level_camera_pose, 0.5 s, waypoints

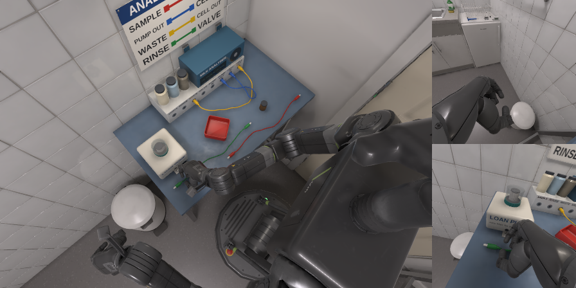R -115 932 227, -39 90 -20, -53 -5 85, 6, tips 18 32 107, 18 63 108, 6 43 74, -10 40 66, -21 39 60. L -296 759 12, -25 80 55, 78 -17 60, 9, tips 18 -30 107, 17 -65 108, 6 -44 74, -10 -40 66, -21 -39 60. Base. Camera 958, 1 93 38, 100 -1 0
R471733307461590480447495585006t500500500i500500500m500500500r500500500l500500500 L426690253475580555578483560009t500500500i500500500m500500500r500500500l500500500 B500500500

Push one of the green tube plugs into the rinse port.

R468741306462591480446496584006 L426690253475580555578483560010t500501500r500499500l501500499
